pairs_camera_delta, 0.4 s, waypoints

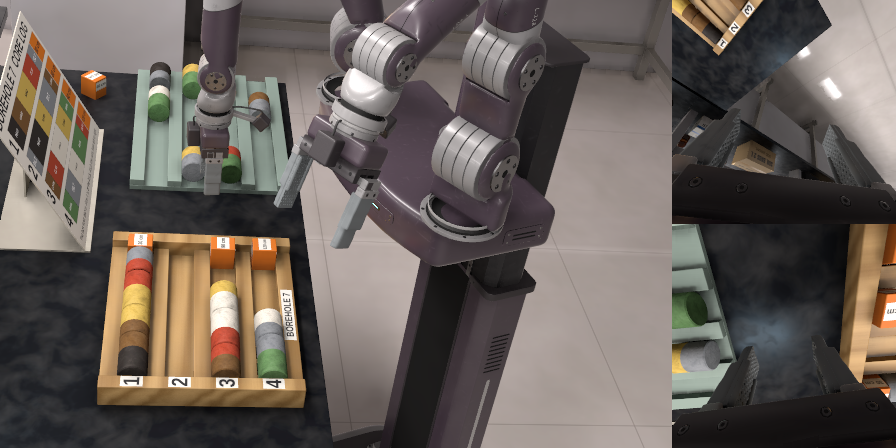R -236 -87 2009, -12 80 58, 19 60 -78, 61. L -28 -7 1355, -39 87 29, 70 49 -52, 94. Base. Camera 2080, 13 -80 -58

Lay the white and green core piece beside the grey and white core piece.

R: position x=-41 y=-67 z=+86 rotation rx=-4.1 ry=+26.4 rz=+19.4 | L: position x=+0 y=-1 z=+0 rotation rx=-0.1 ry=-0.1 rz=+0.0 | base forward=+0 left=+0 turn_left=+0.0
